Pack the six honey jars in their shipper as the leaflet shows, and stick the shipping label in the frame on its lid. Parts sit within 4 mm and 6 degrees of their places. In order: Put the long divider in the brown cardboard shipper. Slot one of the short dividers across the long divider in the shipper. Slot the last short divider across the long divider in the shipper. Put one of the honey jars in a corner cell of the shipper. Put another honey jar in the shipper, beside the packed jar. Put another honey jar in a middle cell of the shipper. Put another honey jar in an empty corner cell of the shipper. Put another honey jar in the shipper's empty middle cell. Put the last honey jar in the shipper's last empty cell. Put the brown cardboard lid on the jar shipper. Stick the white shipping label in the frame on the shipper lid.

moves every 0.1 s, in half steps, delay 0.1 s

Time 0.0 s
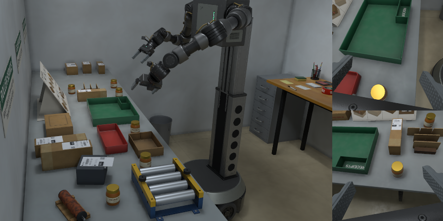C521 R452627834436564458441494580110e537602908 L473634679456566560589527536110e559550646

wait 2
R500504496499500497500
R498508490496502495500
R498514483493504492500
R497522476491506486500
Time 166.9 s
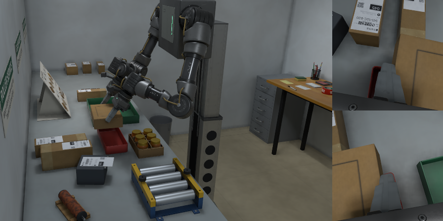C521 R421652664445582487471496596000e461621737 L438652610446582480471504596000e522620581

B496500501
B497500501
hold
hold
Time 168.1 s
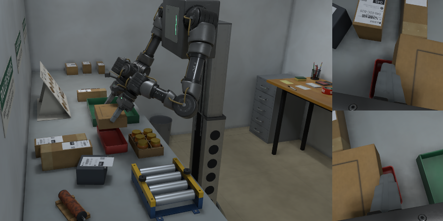C521 R426652665445582487470496595000e466621738 L443652611446582480470504595000e527620583

B490500502
B490500502
B489500502
B489500502
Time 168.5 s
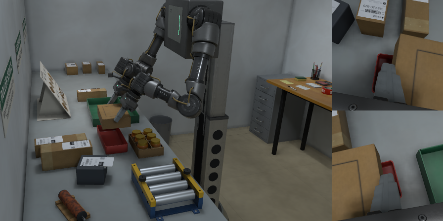C521 R431652665445582486470496595000e471621739 L448652612446582479469504595000e533620584

B489500502
B490500502
B490500502
B491500502
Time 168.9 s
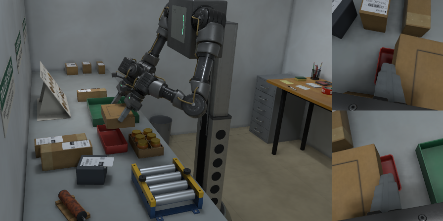C521 R435652666445582486469496595000e474621740 L452652613446582479469504595000e537620585

B492500502
B492500502
B493500501
B495500501
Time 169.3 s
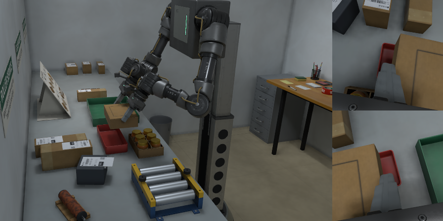C521 R439652666445582486469496595000e477621740 L456652613447582479468504595000e541620586

B496500500
hold
hold
B499500500
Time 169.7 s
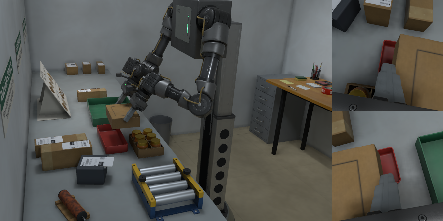C521 R440652667445582486469496595000e479621741 L458652614447582479468504595000e543620587

hold
B497500501
B496500501
B494500502
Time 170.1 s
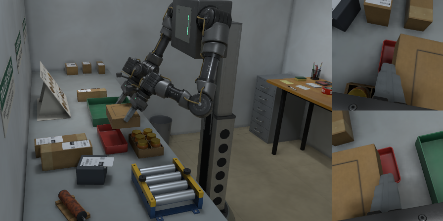C521 R441652667445582485469496595000e479621741 L459652614447582479468504595000e543620587

B493500502
B492500502
B491500501
B491500502
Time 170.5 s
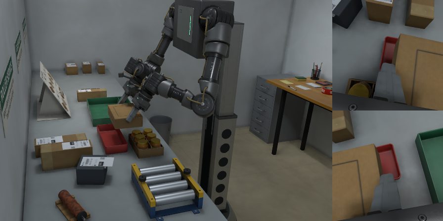C521 R444652667445582485468496595000e482621741 L462652614447582478468504595000e547620588

B490500502
B490500502
B489500502
B489500502
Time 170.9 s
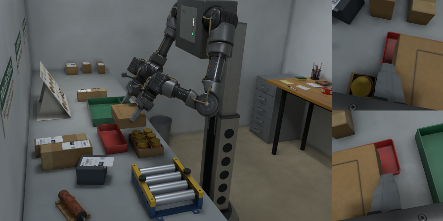C521 R448652668445582485468496595000e485621742 L466652615447582478467504594000e551620589

B489500502
B490500502
B491500502
B491500502
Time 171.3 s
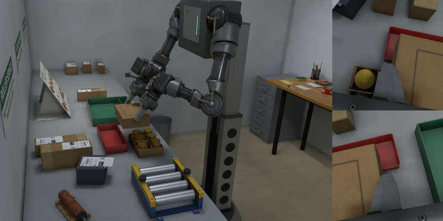C521 R452652669445582485467496594000e489621743 L471652616447582478467504594000e556620591

B491500502
B492500501
B494500501
B495500501
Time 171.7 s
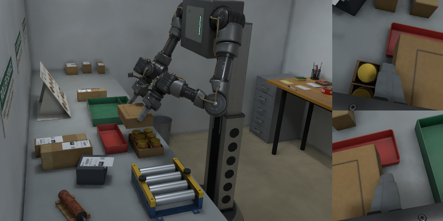C521 R456652669445582484467496594000e492621744 L475652617447582478466504594000e560620592

B496500501
hold
hold
B499500500
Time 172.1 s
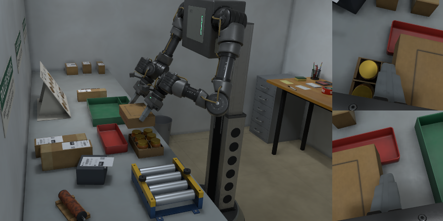C521 R458652670445582484466496594000e494621744 L477652617447582477466504594000e562620592

B497500500
B495500501
B494500501
B493500502
